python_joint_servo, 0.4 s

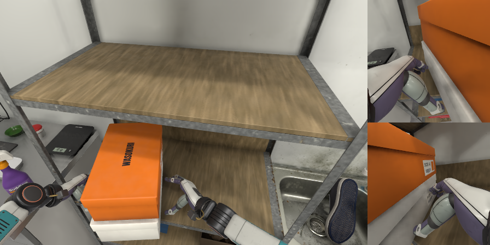R joints 21 20 -54 66 9 8 73, 521 25 71, 19 79 -58, 96 -2 29, 93, tips 15 -10 122, 21 104 119, 4 105 123, -13 106 120, -28 101 98. L joints 17 38 -25 67 84 -37 -11, 534 274 77, 0 -55 -84, -100 2 -2, 93, tips 15 10 122, 21 -104 119, 4 -105 123, -12 -106 119, -28 -102 98. Torso joints 688. Camera 112 -5 720, 78 -5 -62, -6 -100 0
right.servo_j([0.366, 0.348, -0.945, 1.146, 0.165, 0.133, 1.278])
right.gripper.move(0.093)
right.move_thumb(0.015, -0.010, 0.122)
right.move_index(0.021, 0.104, 0.119)
right.move_middle(0.004, 0.105, 0.123)
right.move_ring(-0.013, 0.106, 0.120)
right.move_little(-0.028, 0.101, 0.098)
left.servo_j([0.302, 0.656, -0.440, 1.170, 1.470, -0.651, -0.190])
left.gripper.move(0.093)
left.move_thumb(0.015, 0.010, 0.122)
left.move_index(0.021, -0.104, 0.119)
left.move_middle(0.004, -0.105, 0.123)
left.move_ring(-0.012, -0.106, 0.119)
left.move_little(-0.028, -0.102, 0.098)
torso.move(0.688)

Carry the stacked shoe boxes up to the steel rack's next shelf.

right.servo_j([0.327, 0.199, -0.800, 0.991, 0.058, 0.155, 1.091])
right.move_index(0.021, 0.104, 0.120)
right.move_middle(0.005, 0.105, 0.123)
right.move_little(-0.028, 0.102, 0.099)
left.servo_j([0.305, 0.566, -0.400, 1.043, 1.567, -0.632, -0.391])
left.move_thumb(0.016, 0.010, 0.122)
left.move_ring(-0.013, -0.106, 0.119)
left.move_little(-0.028, -0.101, 0.098)
